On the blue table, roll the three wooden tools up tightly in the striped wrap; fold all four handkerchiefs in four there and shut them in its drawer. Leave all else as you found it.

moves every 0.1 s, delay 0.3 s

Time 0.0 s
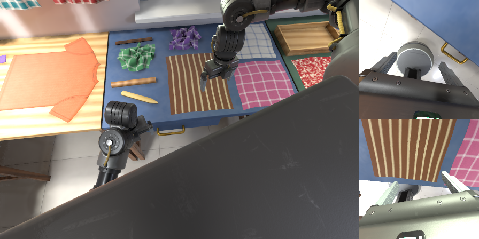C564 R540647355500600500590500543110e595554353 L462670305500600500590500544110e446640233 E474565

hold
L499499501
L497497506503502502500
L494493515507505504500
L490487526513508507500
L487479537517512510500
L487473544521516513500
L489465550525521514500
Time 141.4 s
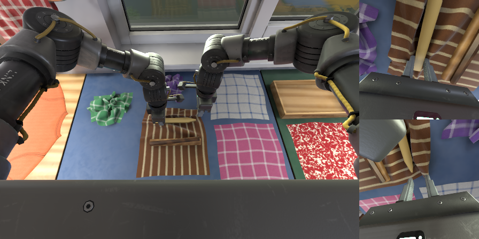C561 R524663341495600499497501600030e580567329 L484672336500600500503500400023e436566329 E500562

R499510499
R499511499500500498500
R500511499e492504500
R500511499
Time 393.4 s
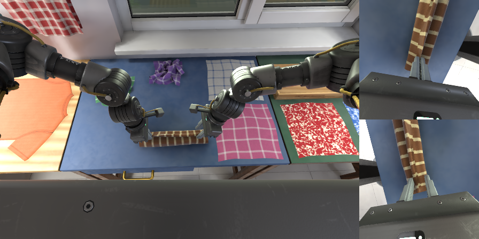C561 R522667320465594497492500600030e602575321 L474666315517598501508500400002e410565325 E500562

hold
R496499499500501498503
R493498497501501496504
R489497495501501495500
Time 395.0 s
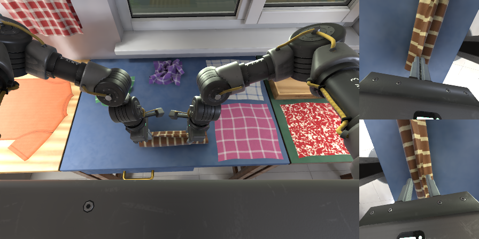C561 R513666314482598500493499600034e579572328 L474666315517598501508500400002e410565325 E500562

R501501493
R501502492
R500502492
R500502493
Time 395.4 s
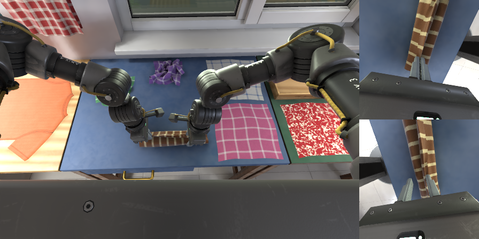C561 R513665311482598500493499600034e579572327 L474666315517598501508500400002e410565325 E500562

R500502494
hold
hold
hold
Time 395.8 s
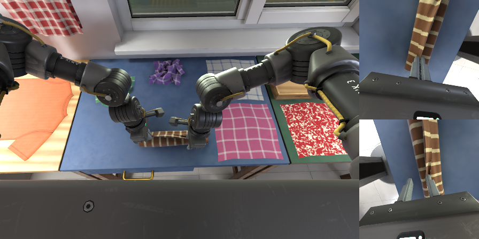C561 R513666308482598499493499600034e579574327 L474666315517598501508500400002e410565325 E500562

hold
R500495500 L500500501500500500510
R500490500 L500499501500501500512
R500487500 L500499502
R500488501 L500498502500501500513
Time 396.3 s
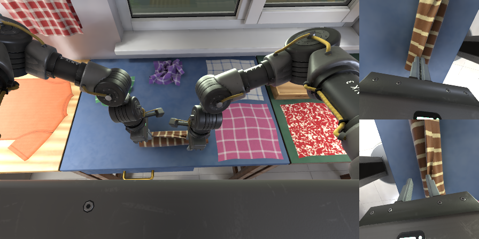C561 R513667308482598499493499600034e579574327 L474666315517598501508500400002e410565325 E500562

R499492505 L500499504
R499496510 L500499505500500500508
R498499515 L500499505
R498499518 L501499505
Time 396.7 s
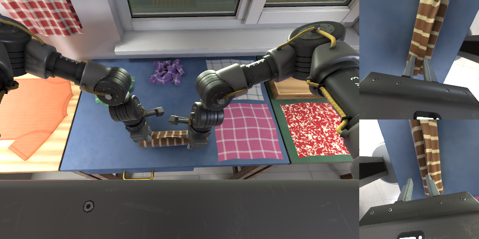C561 R513662308482598499493499600034e579571328 L474666316517598501506500400022e410565325 E500562

R497499518 L502499503
R498500515e498495501 L504499501500500500504
R499504510 L506499500
R500507506 L507499501
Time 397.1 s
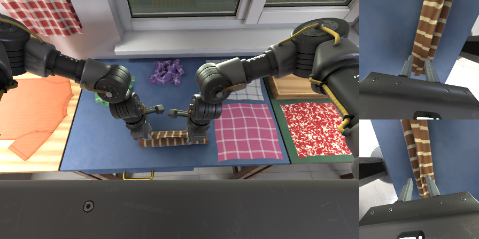C561 R512661314482598499493500600034e579570328 L474666318517598501507500400030e410564325 E500562

R500510504 L506500501
R500510503 L505500500
R500507502 L503500500
L501500500501500500503
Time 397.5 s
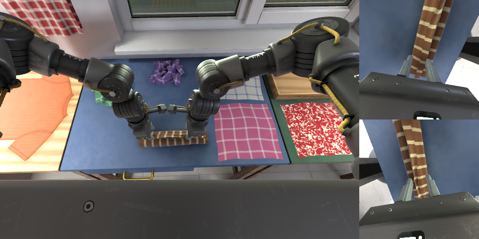C561 R512663318482598499493500600034e579569328 L476665318517598501507500400034e412564326 E500562

R500500500
L500500499500500500500
hold
hold
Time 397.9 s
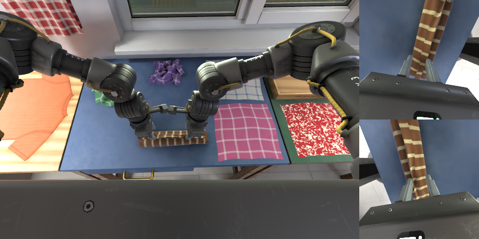C561 R512665319482598499493499600034e579571328 L477665318517598502507500400034e413565326 E500562

hold
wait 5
R503495500499501503497 L497495500500501496497
R508491499499501507500 L493491499501501492500e471494492
R514492499500501510500 L488491498501501490500e460498486
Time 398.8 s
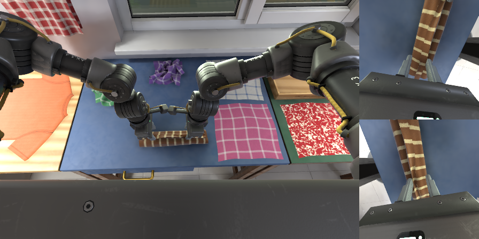C561 R512665319482598499493499600034e579571328 L477665318517598501507500400037e413565326 E500562

R518496498500501511500 L486495497501500490500e459504482
R522499498499501510497 L484498496500500490497e455507478
R524500498499500510500 L484499497500500490500e458506477
R521500499499499508500 L485499498500500491497e466504479
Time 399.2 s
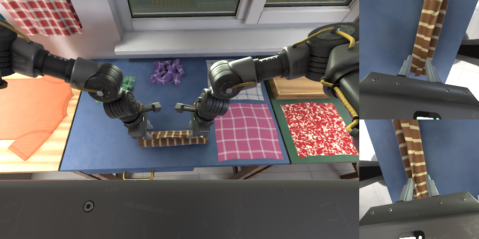C561 R515663319473596499495499600031e588571326 L474663318527596502505500400034e404563323 E500562

R518500499500500507500 L488499498501500493500e474502483
R510499499500500504500 L493499499e485503489
Le493502495
R500500500500500500497 L500500500
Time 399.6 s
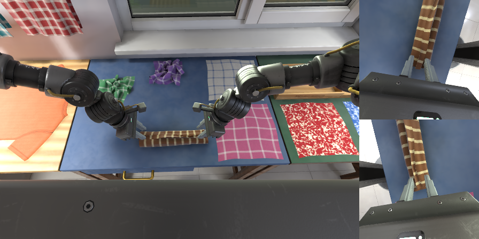C561 R524663318461592498495500600028e606573320 L468662317539592502506500400028e388566315 E500562

hold
hold
hold
hold
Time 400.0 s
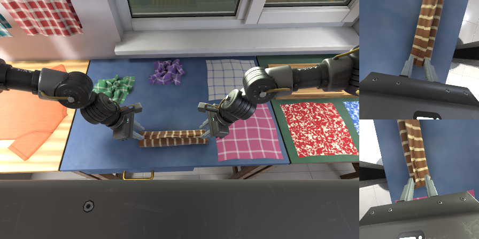C561 R526663318459591498495499600028e611574317 L467662317541591503505501400028e385566312 E500562

hold
R498503500500500495500 L499503500499500505500
R497505500500500490500 L498506500499500510500
R496507500501500488500 L497508500499500512500
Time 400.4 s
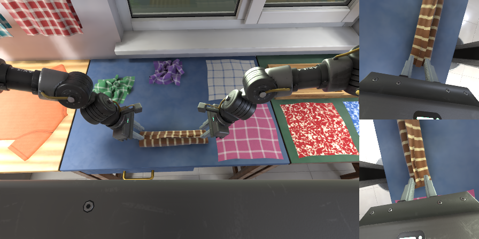C561 R526663318459591498495499600025e611574317 L467662317541591503506501400028e385566312 E500562

R497507500501500488500 L496508500499500512500
R498508499501500488500 L498508500499500511500
R499507500500500489500 L500506500500500510500
R500507500500500489500 L500507500500500508500
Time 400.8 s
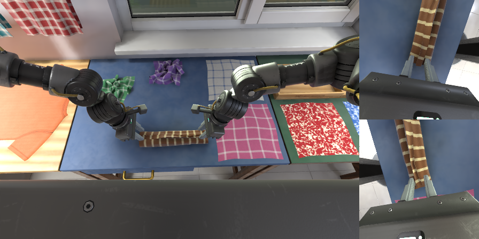C561 R525665318470596499495500600025e603573321 L466664316529596502506500400028e391565316 E500562

R500506500501500490497 L499506500500500507497
R499504498 L499504499500500505500
R499502497500500497497 L499501498
R501500496500500499497 L501500496500500500497
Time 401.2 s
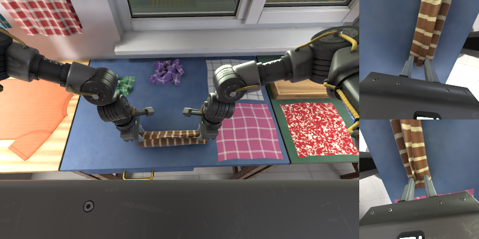C561 R524668318485599499495500600025e590572326 L465667317517599501506500400028e401565322 E500562

R501500496500500500497 L501500496
R500500496500500500497 L500500496500500500497
R500500496500500500497e498498501 L500499497
R500500497500500500497 L500500497500500500497
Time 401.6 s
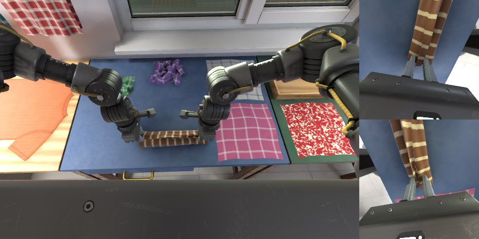C561 R524668317489599500495499600017e585572327 L465668316514599501506500400022e404565323 E500562

R500500499500500500497
R500500500500500500497 L500500500500500500497
R500500500500500500497
L500500500500500500497
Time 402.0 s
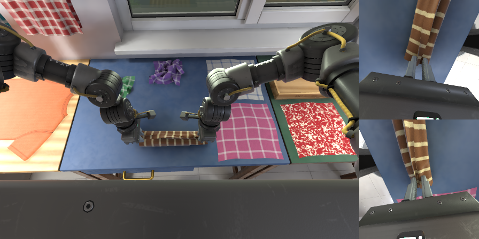C561 R524668316489599500495500600011e585572327 L465668315514599501506500400016e404565323 E500562

R500500500500500500497
L500500500500500500497
hold
L500499500500500500497
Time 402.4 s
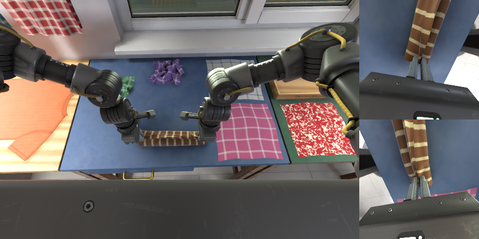C561 R524668316489599500495500600003e585572327 L465668315514599501506500400010e404565323 E500562

hold
hold
hold
hold
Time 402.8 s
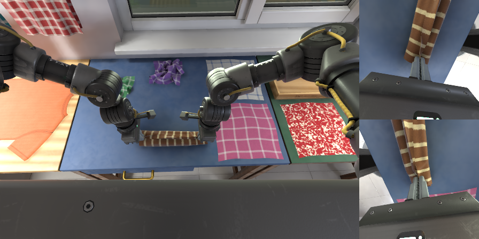C561 R524668316489599500495500600003e585572327 L465668315514599501506500400002e404565323 E500562

R500498499 L500499499500500500506
R500496499 L500497498
R500495498 L500495498
R501495498 L500495498e502493502
R501496497 L500496497
R501497496 L500497496
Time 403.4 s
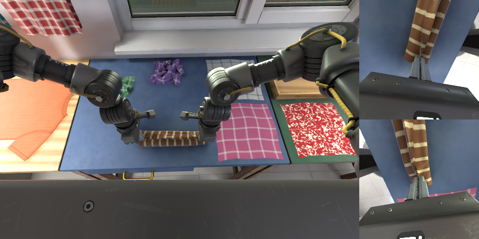C561 R524668315489599500495500600003e585571327 L465667314514599501506500400002e404565323 E500562

R500498495 L500498495
R500498494 L500498494
R500499494 L500500494
R501501494 L500501494
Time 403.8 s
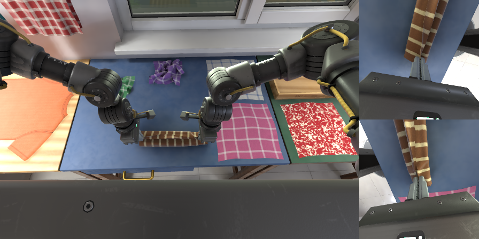C561 R525666314489599500495500600003e585570327 L465666313514599501506500400002e404563323 E500562

R501502494 L500503494
R500503495 L500503495
hold
hold
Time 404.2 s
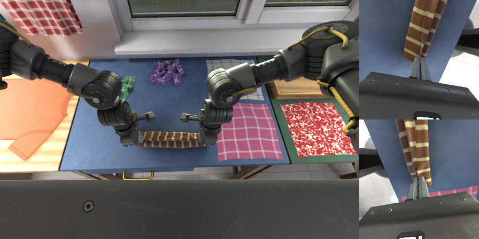C561 R525666312489599500495499600003e585571327 L465665311514599501506500400002e404564323 E500562

hold
hold
R501500499500500500505 L500500498500500500510
R501500497500500500509 L500500497
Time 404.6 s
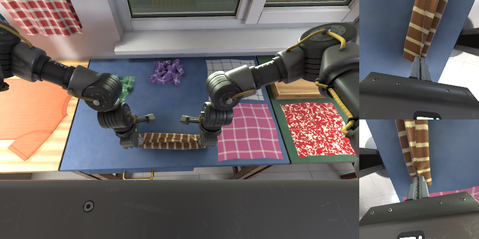C561 R525667311489599500495499600003e585572327 L465666310514599501506500400002e405565323 E500562

R500500496 L500500496
R500500496500500500503 L500500496500500500511
R500500497 L500501496
R501500497500500500503 L500501496500500500503
R500500497 L500501497
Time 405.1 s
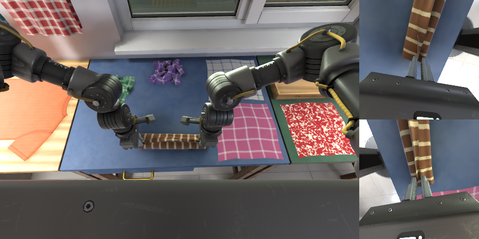C561 R525667310489599500495500600012e585572327 L465666309514599501506500400012e405565323 E500562

R500500496 L500500497
R500501495 L500500496
R500501494 L501501495
R500501494 L501501494
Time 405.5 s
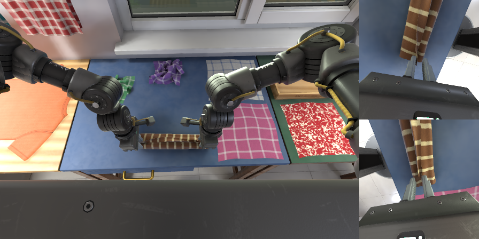C561 R525667309489599500495499600018e585572327 L465667308514599501506500400018e405565323 E500562

R500501494 L501501494
R501501494 L500501494
R501501494 L500501494
R500500494 L500501494
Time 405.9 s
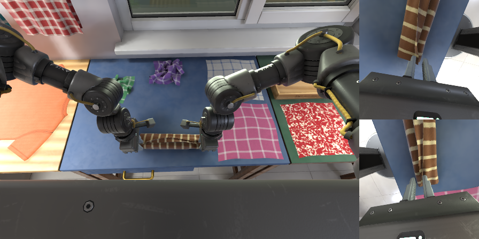C561 R525667307489599500495499600018e584573327 L466667306514599501505500400018e405566323 E500562

R500501494 L500501494
R500501494 L500501494
R500501494 L501501494
R500501494 L501501495
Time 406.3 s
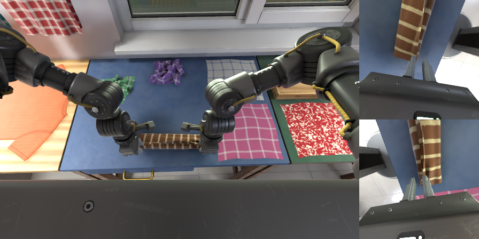C561 R525667304489599500495500600018e584574326 L466667304514599501506500400018e405567323 E500562

R501501494 L501501495
R501501496 L500500496
R500500498 L500500498
hold
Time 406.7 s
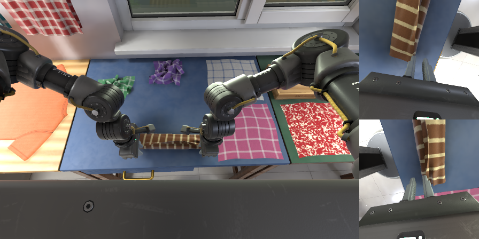C561 R525668302489599500495499600018e583575326 L466668301514599501505500400018e406569323 E500562

hold
hold
hold
hold
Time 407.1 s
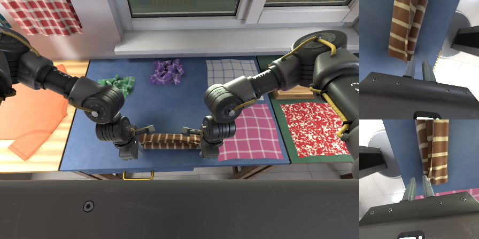C561 R525668301489599500495500600018e583575326 L466668300514599501506500400018e406569323 E500562

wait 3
L500499500
R500496500 L499496500
R501493500 L499491500
R501491501 L498488499
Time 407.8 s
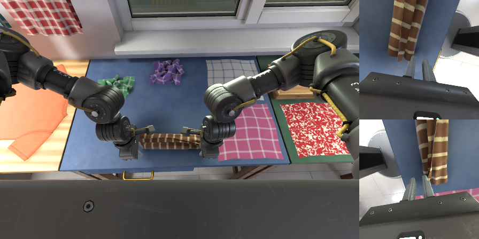C561 R525668301489599500495499600018e583575326 L466668300514599501506500400018e406569323 E500562

R501492502 L498486500
R500494504 L496486502
R499497507 L495485506500500500503
R499499509e501495501 L493484511
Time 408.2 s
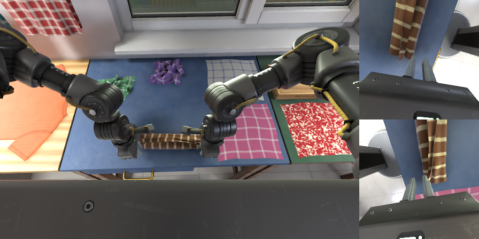C561 R525666301489599500495499600018e583574327 L465665300515599501505500400018e406567323 E500562

R499500509e501495501 L492483515500500499500
R498501506 L491483520500500498500
R496502503 L491485522e481480494
R492503500 L492488522500500498500e487483493
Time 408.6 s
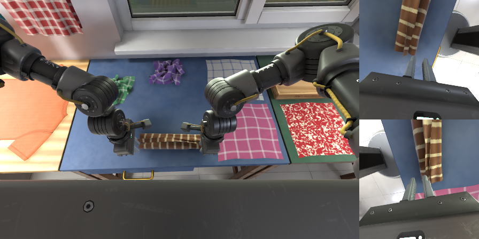C561 R525664304489599500495499600018e584572327 L463659302514599501506500400020e403561323 E500562

R489503500 L495491522
R488502500 L497494522
R488500501 L499495523501500499503
R488500500 L498497524
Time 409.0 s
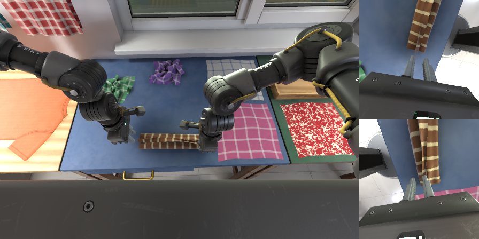C561 R524665305489599500495500600018e583572327 L460653311517599501506500400021e396553321 E500562

R487500500 L499497526502500499500
R486500499 L499498528
R485500499 L499498528502500499500
R485500500 L499498528
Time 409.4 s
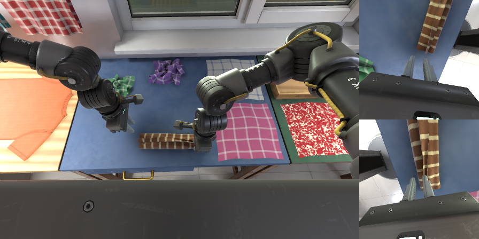C561 R519665306489599500495500600018e578572328 L459651320518598502505501400024e394551320 E500562

R485500500 L498498529502500500500e503495502
R486500500 L499498528502500500500e504495503
R485500500 L499498527502500499500e504496502
R484500500 L499499526502500499500
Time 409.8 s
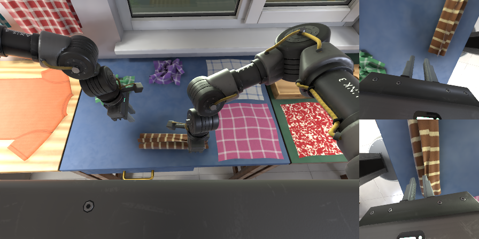C561 R513665305489599500495500600018e572573328 L459650331519598504505503400024e393550319 E500562

R483499500 L499499525
R484499500 L499499522
R485499500 L499499520501500500500
R488500500 L499499516
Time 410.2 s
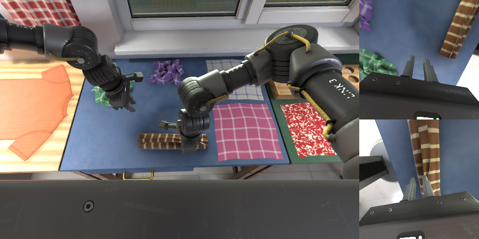C561 R507666305489599500495500600018e566573328 L458650342520598506505505400024e395549320 E500562

R490499499 L500499512502500499500
L500499506
R498500500
hold
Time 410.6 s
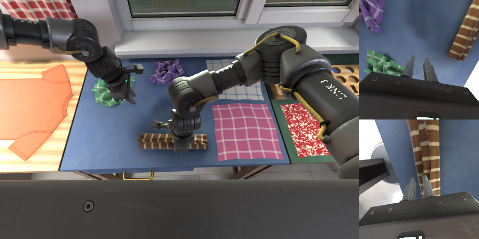C561 R501666305489599500495500600018e560574327 L458650350520598507505506400024e397549321 E500562

R500500500
hold
R501498500 L500500500
R504494500
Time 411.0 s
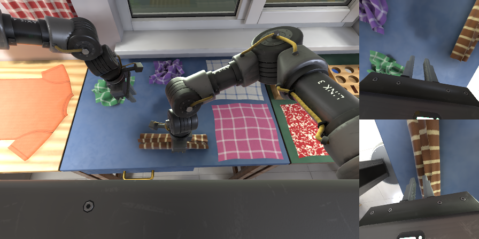C561 R500666306489599500495500600018e559574327 L458649351521597508505507400024e397549321 E500562

R508491500e507491503
R511491500e509491503
R514493500500500500503e512492503
R518496501
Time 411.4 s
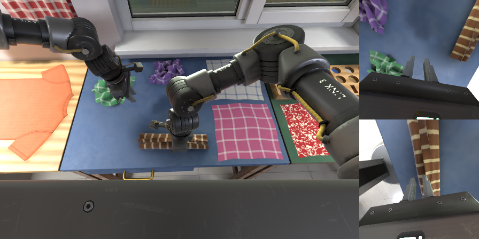C561 R501664305489599500495499600018e560573327 L458650352521597508505507400024e397549321 E500562

R524498503500500500504
R529499504
R530499505
R527499504
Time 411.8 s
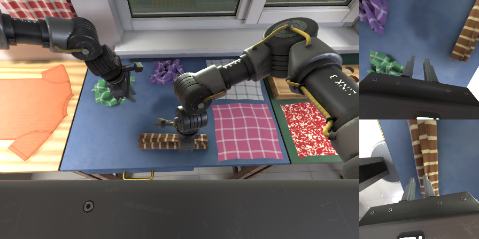C561 R507662306489599500495499600022e564570329 L458649351521597508505507400024e397549321 E500562

R522501503
R517503502
R513506501
R509508501
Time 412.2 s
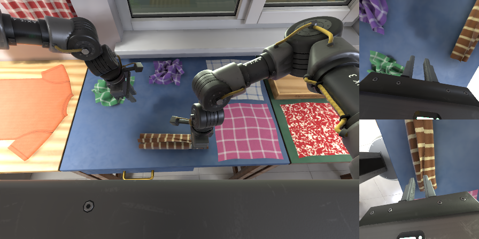C561 R518661308489599500495499600022e576569329 L458649351521597508505507400024e397549321 E500562

R506509501
R502509500
R500508500
R500507499
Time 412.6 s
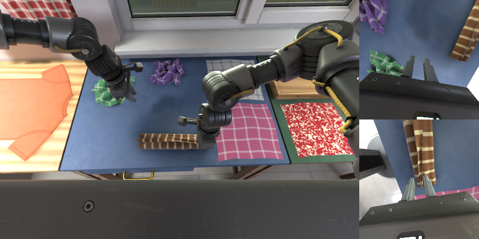C561 R523664308489599500495499600022e582571328 L458649351521597508505507400024e397549321 E500562

R500505498
R500503496
R499501495500500500497e497499501
R499500493
